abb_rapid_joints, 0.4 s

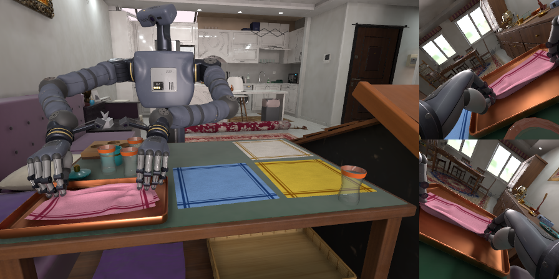R joints 74 33 -91 68 30 -24 68, 765 -164 27, 38 20 -90, 91 10 40, 0, tips 15 46 122, 19 56 125, 3 52 124, -13 49 122, -28 52 109. L joints 62 12 -72 68 6 -55 78, 745 19 29, 42 -12 -90, -91 -10 -41, 0, tips 15 -36 123, 21 -47 125, 4 -45 125, -13 -47 121, -28 -49 109. Torso joints 576. Base. Camera 1282 155 286, -96 5 -26, 6 100 0
T_ROB_R: MoveAbsJ [73.6,33.3,-91.1,68.1,30.0,-24.3,68.5], vmax, fine, tool0;
T_ROB_R: g_MoveTo 0.0;
T_ROB_R: Set_thumb [14.6,45.7,121.8];
T_ROB_R: Set_index [19.3,56.3,125.4];
T_ROB_R: Set_middle [3.0,51.8,123.7];
T_ROB_R: Set_ring [-12.7,49.0,121.8];
T_ROB_R: Set_little [-27.6,51.8,109.2];
T_ROB_L: MoveAbsJ [62.1,12.2,-72.2,67.7,5.8,-54.7,78.1], vmax, fine, tool0;
T_ROB_L: g_MoveTo 0.0;
T_ROB_L: Set_thumb [14.8,-36.1,123.2];
T_ROB_L: Set_index [21.5,-47.2,124.7];
T_ROB_L: Set_middle [4.1,-45.2,124.6];
T_ROB_L: Set_ring [-12.6,-46.8,121.4];
T_ROB_L: Set_little [-28.0,-49.3,109.3];
Set_torso [575.6];
Set_base [0.0,0.0,0.0];

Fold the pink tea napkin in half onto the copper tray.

T_ROB_R: MoveAbsJ [73.6,33.5,-91.5,68.5,30.9,-24.5,68.2], vmax, fine, tool0;
T_ROB_R: Set_thumb [20.0,76.1,103.8];
T_ROB_R: Set_index [19.8,34.1,115.1];
T_ROB_R: Set_middle [4.3,44.6,120.2];
T_ROB_R: Set_ring [-12.7,49.4,121.8];
T_ROB_R: Set_little [-27.7,52.6,109.2];
T_ROB_L: MoveAbsJ [61.8,12.3,-72.2,68.1,6.3,-55.3,77.8], vmax, fine, tool0;
T_ROB_L: Set_thumb [19.8,-71.6,104.6];
T_ROB_L: Set_index [18.0,-25.9,113.8];
T_ROB_L: Set_middle [5.1,-35.6,119.5];
T_ROB_L: Set_ring [-12.5,-47.3,121.1];
T_ROB_L: Set_little [-27.9,-49.3,109.4];
